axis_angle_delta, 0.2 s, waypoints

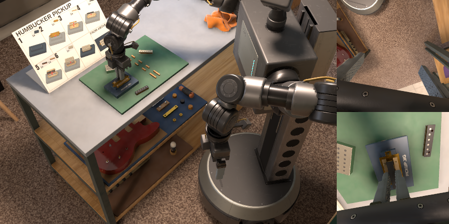R 626 -173 77, 3 3 -100, -62 78 0, 12. L 349 437 293, 0 0 -100, 0 100 0, 110. Camera 546 1049 1301, -6 -63 -78, -99 13 -3

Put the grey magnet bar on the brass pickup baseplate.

right position: 0.2 0.1 -0.5; rotation: 0.52 -0.60 -0.61 0.5; gripper: 0.9
left position: 0.0 -0.1 0.1; rotation: 0.12 0.06 0.99 0.2
